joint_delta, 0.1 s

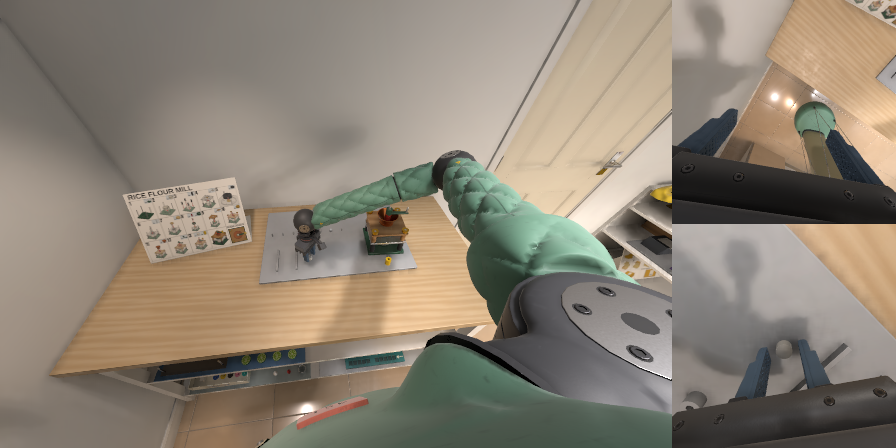R joints 74 42 -108 100 -109 64 31, 710 -193 34, 0 0 -100, -55 84 0, 35. L joints -2 113 14 112 115 -92 26, 589 557 632, 0 0 -100, 0 -100 0, 110. Torso joints 909. Base. Head -26 45. Camera 137 -33 811, 63 -32 -71, -44 -90 1

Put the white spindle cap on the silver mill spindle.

R500497492496497491502500 L502499499501500499500500
